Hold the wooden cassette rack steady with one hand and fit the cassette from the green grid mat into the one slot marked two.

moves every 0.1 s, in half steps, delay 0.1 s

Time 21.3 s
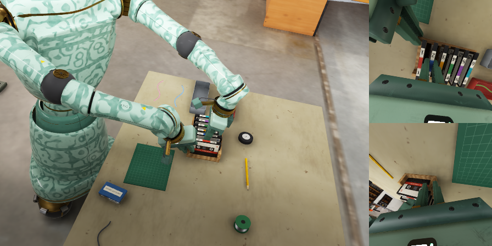C543 R527704441544584532410542512014e432645434 L539698449480598501513501599008e520650514

L498508501
L500504500
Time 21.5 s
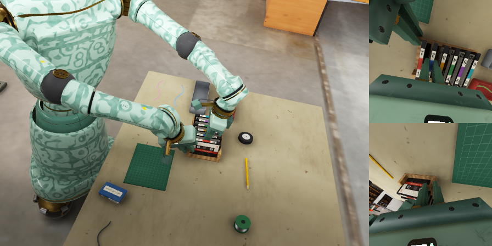C543 R527704441544584532410542512014e432645434 L539699449480598501513501599008e520651514

hold
hold
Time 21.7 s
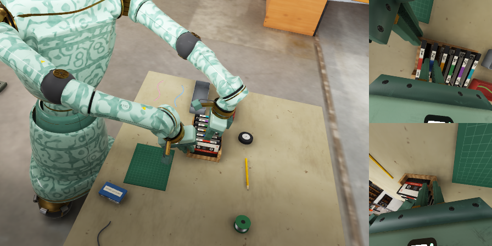C543 R527704441544584532410542512014e432645434 L539699449480598501513501599008e520651514

L500500500500500500500
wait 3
L500500500500500500510
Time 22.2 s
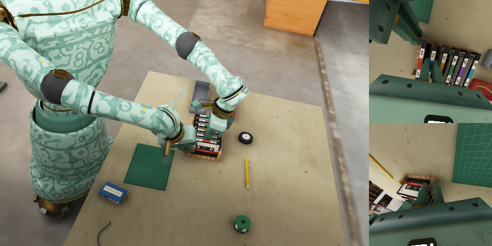C543 R527704441544584532410542512014e432645434 L539699449480598502513501599008e520651514

L500500500500500500508
hold
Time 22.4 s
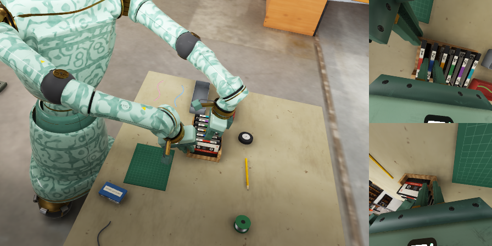C543 R527704441544584532410542512014e432645434 L539699449480598502513501599018e520651514

hold
R498500501500498500516 L498498501
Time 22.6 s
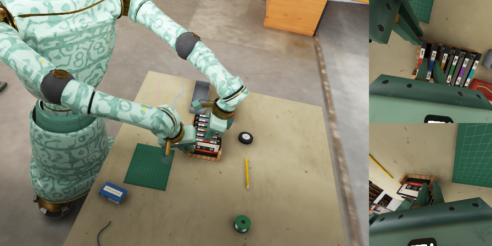C543 R527704441544584532410542512014e432645434 L539699449480598502513501599016e520651513

hold
L501494502
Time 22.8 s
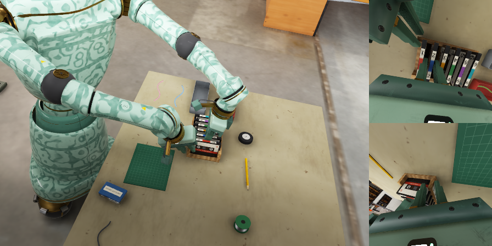C543 R526705441543584532410542511030e432645434 L539699449480598502513501599016e520651514

L501480502
L499464503
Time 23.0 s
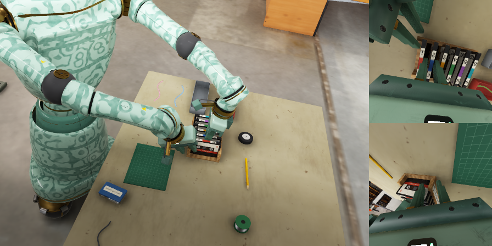C543 R527705441543584532410542511030e432645434 L539698449480598502513501599016e520650514

R496490498 L498442504
R490480494 L496424509499500498524
